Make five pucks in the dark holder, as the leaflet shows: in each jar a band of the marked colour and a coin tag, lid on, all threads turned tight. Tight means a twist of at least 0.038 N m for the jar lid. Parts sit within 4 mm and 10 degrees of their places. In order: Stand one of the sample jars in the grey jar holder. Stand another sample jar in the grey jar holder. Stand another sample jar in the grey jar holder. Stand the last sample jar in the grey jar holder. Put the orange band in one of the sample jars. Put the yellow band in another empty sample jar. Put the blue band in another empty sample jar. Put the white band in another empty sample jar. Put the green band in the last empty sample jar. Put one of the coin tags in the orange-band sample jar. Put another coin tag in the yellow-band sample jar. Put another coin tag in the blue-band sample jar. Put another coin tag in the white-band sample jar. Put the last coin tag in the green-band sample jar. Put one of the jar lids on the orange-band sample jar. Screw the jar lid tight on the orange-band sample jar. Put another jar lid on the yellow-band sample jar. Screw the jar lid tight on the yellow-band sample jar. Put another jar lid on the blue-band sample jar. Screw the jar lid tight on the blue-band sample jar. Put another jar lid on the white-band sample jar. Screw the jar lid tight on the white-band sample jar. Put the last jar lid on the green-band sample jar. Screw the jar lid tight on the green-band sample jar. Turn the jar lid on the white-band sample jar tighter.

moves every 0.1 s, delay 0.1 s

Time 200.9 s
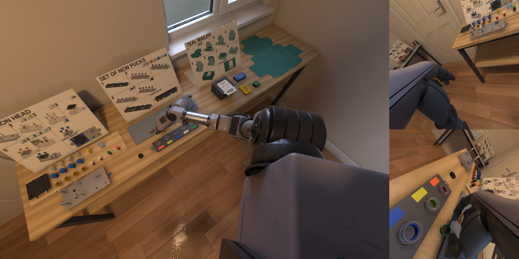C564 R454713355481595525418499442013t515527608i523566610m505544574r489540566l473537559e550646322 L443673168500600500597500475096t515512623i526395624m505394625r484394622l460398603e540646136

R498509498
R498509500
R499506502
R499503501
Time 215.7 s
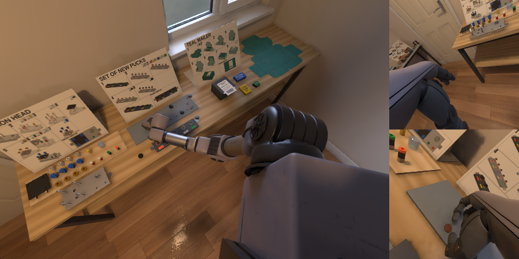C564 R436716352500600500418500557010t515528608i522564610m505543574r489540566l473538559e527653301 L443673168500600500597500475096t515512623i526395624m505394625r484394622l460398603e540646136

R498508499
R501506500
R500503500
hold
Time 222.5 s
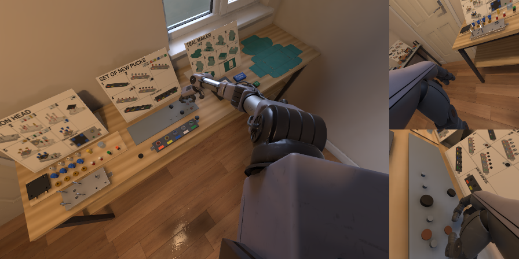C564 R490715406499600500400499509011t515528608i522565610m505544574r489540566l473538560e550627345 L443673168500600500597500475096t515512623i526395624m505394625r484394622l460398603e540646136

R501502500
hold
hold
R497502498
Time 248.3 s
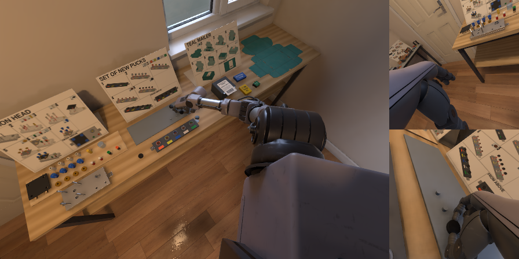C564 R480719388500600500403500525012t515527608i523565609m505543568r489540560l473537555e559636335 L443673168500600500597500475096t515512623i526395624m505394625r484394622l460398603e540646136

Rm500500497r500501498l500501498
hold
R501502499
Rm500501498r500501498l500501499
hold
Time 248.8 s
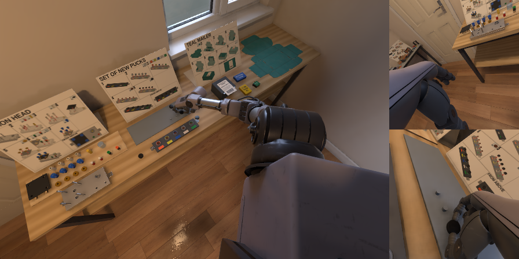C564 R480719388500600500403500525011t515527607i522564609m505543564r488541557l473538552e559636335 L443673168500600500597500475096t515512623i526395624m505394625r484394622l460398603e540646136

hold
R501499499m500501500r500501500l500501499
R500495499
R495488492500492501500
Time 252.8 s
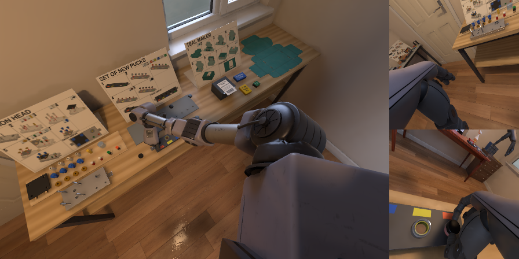C564 R448716332500600500510500400014t516526608i523566609m505545563r488543556l472540551e502639313 L443673168500600500597500475096t515512623i526395624m505394625r484394622l460398603e540646136

Rt500499500i500501500
Rt500497500i500503500
Rt500497500
Ri500502500m500500501r500500501l500500501
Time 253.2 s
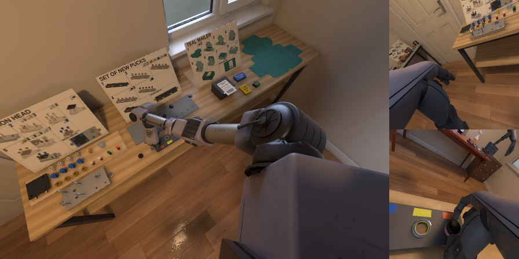C564 R448716332500600500510500400018t516524608i523568609m505545563r488543556l472540551e502639313 L443673168500600500597500475096t515512623i526395624m505394625r484394622l460398603e540646136

Rm500499505r500499505l500499504
R500499500m500500506r500497506l501498505
R500497499501500500500t500501500i500501500m500500506r500498507l501498506
R500495499502500500500i500499500m500499507r500499506l500499505
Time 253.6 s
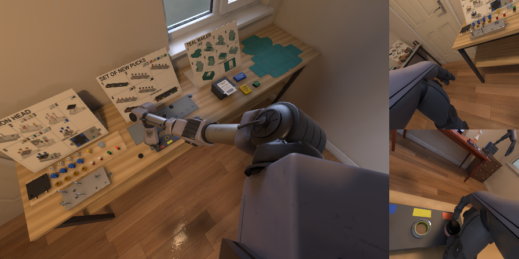C564 R448716332500600500510500400019t516522608i523569609m505544568r489540562l473538555e502639313 L443673168500600500597500475096t515512623i526395624m505394625r484394622l460398603e540646136

Rt500505500i500496500
R500499499
Ri500496500
Rt500497500i500496500
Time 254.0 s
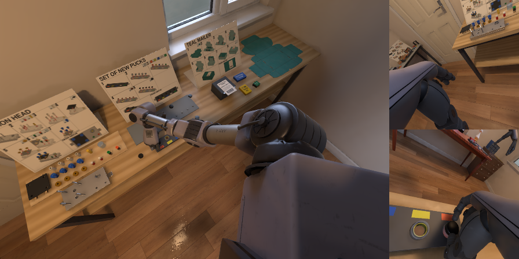C564 R448715331500600502510502401013t516526608i523566609m505543574r489540566l473538559e504640312 L443673168500600500597500475096t515512623i526395624m505394625r484394622l460398603e540646136

Rt500497500i500500501
R500500500t501506498i500494497m500500498r500500498l500500499
Rt501515495i499488493m500500497r500500497l500500497
R500500501500504500500t502521492i499482489m500500497r500500497
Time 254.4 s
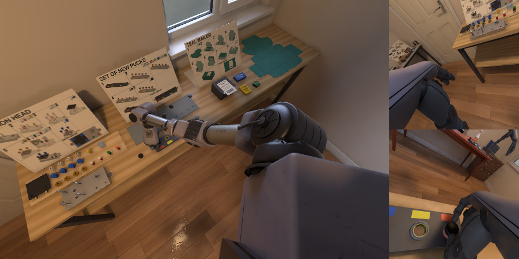C564 R448715331500600502510502400012t516526608i522563609m505543573r489540565l473538559e504641312 L443673168500600500597500475096t515512623i526395624m505394625r484394622l460398603e540646136

R501502501500525500500m500500497r500500497l500500498
R502504501500546500500t504521491i499481489m500500497r500500497l500500498
R503505501500555501500m500500497r500500497l500500498
R503505500500557501500m500500497r500500497l500500498
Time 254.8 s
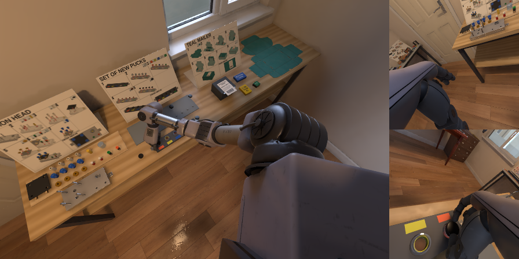C564 R448715332502600503464503407011t513527608i522564609m505543569r489540561l473538555e515645314 L443673168500600500597500475096t515512623i526395624m505394625r484394622l460398603e540646135

R504505500500557501500
R504505500499557501500m500500497r500501497l500501498
R504505500499558501500
R504505500500557500500
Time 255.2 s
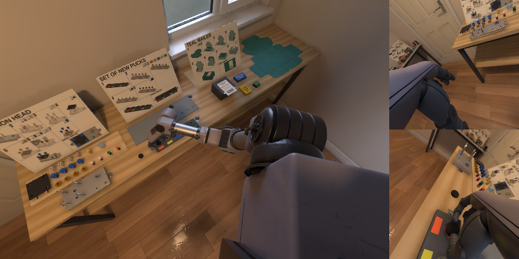C564 R448715333503600500405503468011t513527608i522564609m505543566r488541558l473538553e539652309 L443673168500600500597500475096t515512623i526395624m505394625r484394622l460398603e540646135

R504505499501557500500m500501498r500501499l500501498
R504505499501557500500
R505505498501558500500
R504505498501557499500
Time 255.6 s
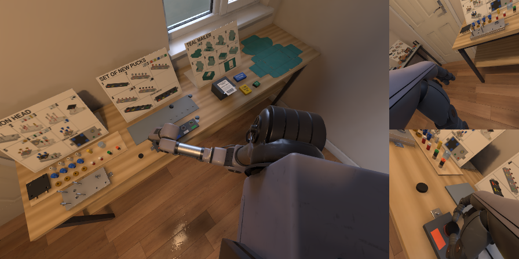C564 R449715333502600498414503551012t513527608i522564609m505544563r488542556l472539551e543657291 L443673168500600500597500475096t515512623i526395624m505394625r484394622l460398603e540646136

R504505497501557499500
R504505497501556499500
R503505497501557499500
R503505497501557498500
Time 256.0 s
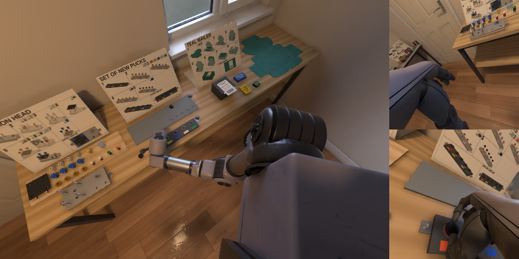C564 R450715332499600497483503598012t514527608i522564609m505544563r488542556l472539551e532657279 L443673168500600500597500475096t515512623i526395624m505394625r484394622l460398603e540646136

R503505496500558498500
R502504496500553499500t505516494i499485493r500501499l500501500
R502503497500533498500t502505498i500494498r500501500
R501501499500512498500t500499500i500500501r500499500l500499500
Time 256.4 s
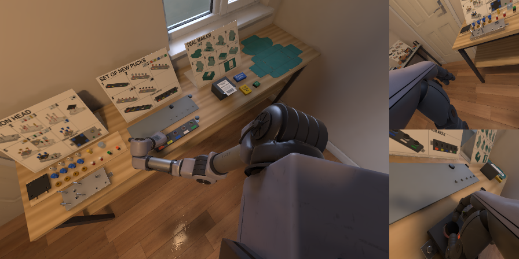C564 R450715332497600499559503581012t514527608i522564609m505544563r488543556l472540551e512652280 L443673168500600500597500475096t515512623i526395624m505394625r484394622l460398603e540646136

R500501499i500501500r500499501l500499500
R500500499t499499500
Rt499498500i500502499
R500500500t500496500i501503500
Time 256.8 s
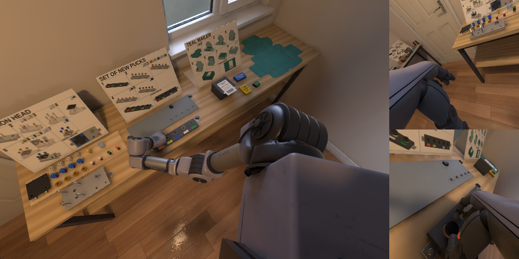C564 R450715332499600499562502578014t514526608i523565609m505544563r488542557l472539551e508650281 L443673168500600500597500475096t515512623i526395624m505394625r484394622l460398603e540646136

R499500500t500497500i500503500
R499499501500496500500t501500500i500503500m500500502r500500502l500500502
R499498501500476500500m500499506r500499505l500499504
R500499501500455500500t501501500m500498507r500499505l501498505
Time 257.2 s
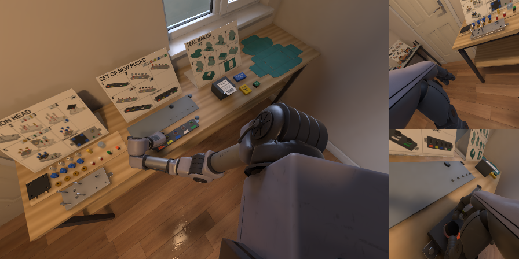C564 R449715332499600498556502583018t514523608i523569609m505544565r488542558l472539552e509650281 L443673168500600500597500475096t515512623i526395624m505394625r484394622l460398603e540646136

R502500501500445500500m500499507r500499505l500499505
R501499502500443500500m500500505r500499504l500500504
R499499502500443501500t501500500m500501503l500500503
R499499502500442501500r500500502
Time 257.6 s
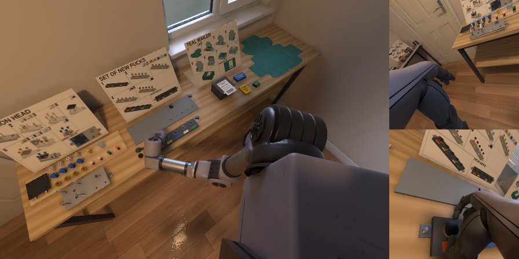C564 R449714332502600497479503598017t515523608i523569609m505543573r489540564l473538558e527656278 L443673168500600500597500475096t515512623i526395624m505394625r484394622l460398603e540646136

R499499502500442501500
R498499501500443501500
R498499500499443501500
R498500500499443501500
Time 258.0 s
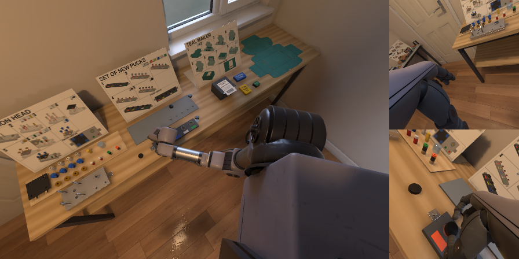C564 R449715333504600500411503546018t515523608i523569609m505543574r489540566l473538559e541657287 L443673168500600500597500475096t515512623i526395624m505394625r484394622l460398603e540646135

R498499500499443501500
R498499499498443501500
R498499499498442501500
R498499499498443500500
